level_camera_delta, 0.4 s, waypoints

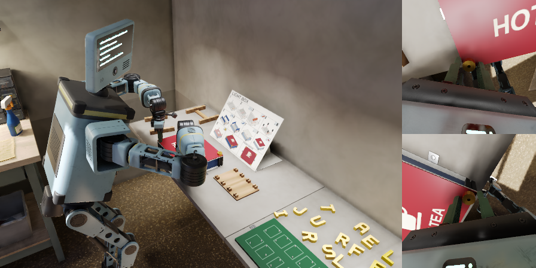R -72 895 1204, -4 100 2, -36 1 -93, 35. L -219 894 1446, 0 100 0, 3 0 -100, 34. Base. Camera 1842, 0 51 86, 100 -1 0

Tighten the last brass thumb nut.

R500500500502396496500 L500501500500398500500 B500500500
